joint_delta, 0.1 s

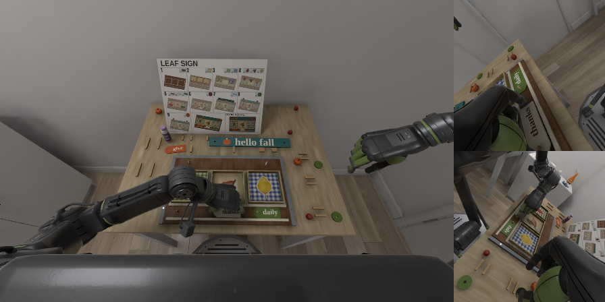R joints 68 94 -72 112 126 -76 -77, 309 -361 997, -1 0 -100, 1 100 0, 18, tips 15 23 124, 16 70 126, 6 43 74, -10 40 66, -21 39 59. L joints 25 32 -63 127 50 -70 -18, 244 -3 830, 0 -1 -100, 2 100 -1, 59, tips 15 4 125, 15 -97 126, 7 -45 62, -10 -43 56, -22 -42 51. Torso joints 450. Base. Head 0 56. Camera 92 -2 1407, 56 0 -83, 0 -100 0

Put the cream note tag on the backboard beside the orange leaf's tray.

R500500500500500500500501t500500500i500500500m500500500r500500500l501500500 L500500500499501501499504t500503500i500496500m500500500r500500500l500500500 B500500500 E501500
